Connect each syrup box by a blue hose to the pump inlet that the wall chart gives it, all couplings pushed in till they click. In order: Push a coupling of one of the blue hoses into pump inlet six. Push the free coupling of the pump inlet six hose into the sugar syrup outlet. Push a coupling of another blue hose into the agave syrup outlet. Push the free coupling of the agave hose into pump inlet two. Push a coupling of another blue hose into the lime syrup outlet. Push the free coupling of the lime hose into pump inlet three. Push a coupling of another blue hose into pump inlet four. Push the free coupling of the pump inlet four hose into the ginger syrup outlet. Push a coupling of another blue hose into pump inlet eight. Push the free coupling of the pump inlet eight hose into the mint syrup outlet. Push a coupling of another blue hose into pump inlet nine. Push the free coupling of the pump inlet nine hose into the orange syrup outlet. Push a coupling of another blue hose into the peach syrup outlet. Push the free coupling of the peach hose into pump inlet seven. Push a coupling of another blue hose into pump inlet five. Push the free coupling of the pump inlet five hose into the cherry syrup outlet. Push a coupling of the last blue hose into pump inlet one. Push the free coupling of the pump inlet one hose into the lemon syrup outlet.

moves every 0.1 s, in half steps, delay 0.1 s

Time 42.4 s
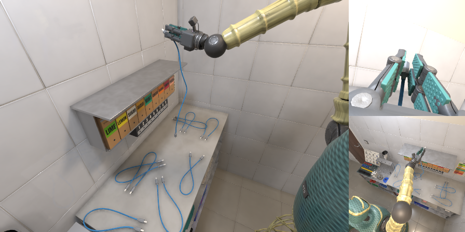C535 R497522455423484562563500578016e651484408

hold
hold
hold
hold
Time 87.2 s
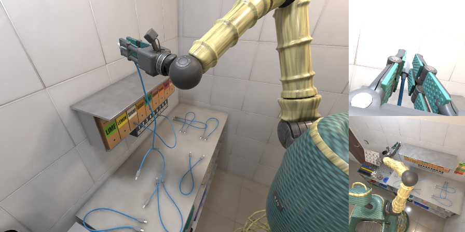C535 R465523389423484562563500578016e595490424

hold
hold
hold
R499500502
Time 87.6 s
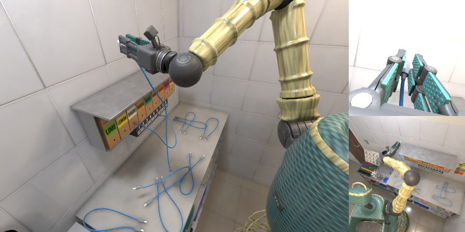C535 R465522388423483562563500578016e595490425

hold
R500498500
R500500500
hold
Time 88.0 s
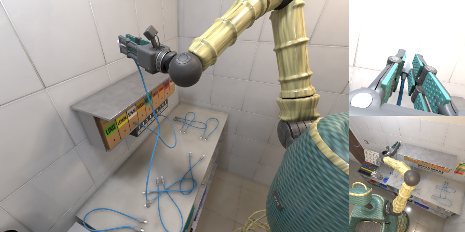C535 R465522389423483562563500578016e595490425

hold
hold
hold
hold
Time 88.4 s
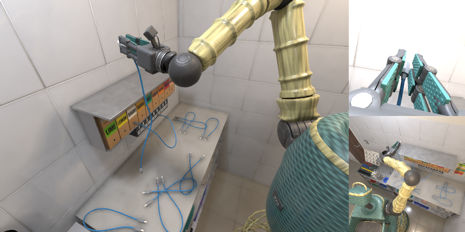C535 R464522389423483562563500578016e595490425

hold
hold
hold
hold
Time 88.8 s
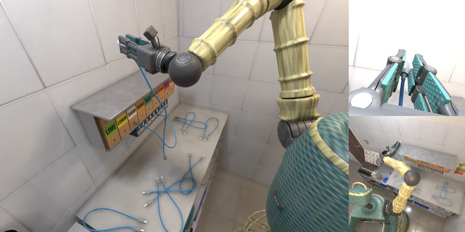C535 R464522389423483562563500578016e595490425

hold
hold
hold
hold
